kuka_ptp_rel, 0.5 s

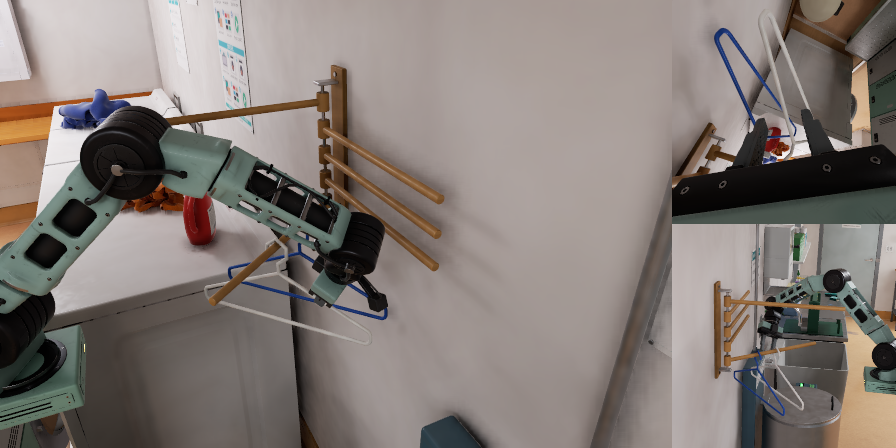R joints 25 39 6 86 35 73 17, 748 -188 1273, 2 64 -77, -79 -46 -40, 44. Torso joints 909. Camera 464 -932 1815, 34 83 -45, 92 -39 -2

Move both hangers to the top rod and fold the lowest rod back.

PTP_REL {A1 -0.17, A2 0.36, A3 0.13, A4 0.23, A5 0.10, A6 -0.61, A7 -0.17}
